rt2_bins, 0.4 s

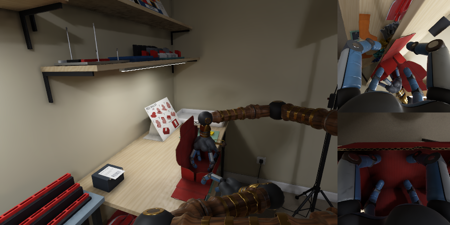R 722 -262 821, 0 0 -100, 55 83 0, 96, tips 0 -58 179, 57 0 179, 0 57 179, -58 0 179. L 565 -9 847, 82 -19 -53, 24 97 3, 96, tips 0 58 179, 58 0 179, 0 -58 179, -58 0 179. Base. Camera 271 629 1439, 60 -75 -29, -79 -61 -4

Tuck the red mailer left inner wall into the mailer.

0 128 128 128 128 128 128 129 128 128 128 128 128 128 128 128 128 127 128 128 108 112 107 49 99 150 130 128 128 128 128 128 128 128 128 128 128 128 128 128 128 128
